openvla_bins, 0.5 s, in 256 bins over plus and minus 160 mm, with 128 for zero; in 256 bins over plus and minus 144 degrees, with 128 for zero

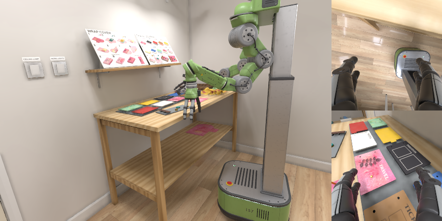R 134 -179 1642, -65 74 -19, -47 -19 86, 126, tips 18 -74 147, 18 74 147, -18 74 147, -18 -74 147. L 154 18 1018, 8 96 25, 47 -26 85, 126, tips 18 74 147, 18 -74 147, -18 -74 147, -18 74 147. Base. Camera 324, -7 -96 -25

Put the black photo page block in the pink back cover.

128 128 129 128 128 128 255 128 128 128 128 128 128 128 128 128 128 128 128 128 127 129 128 128 128 255 128 128 128 128 128 128 128 128 128 128 128 128 140 43 142
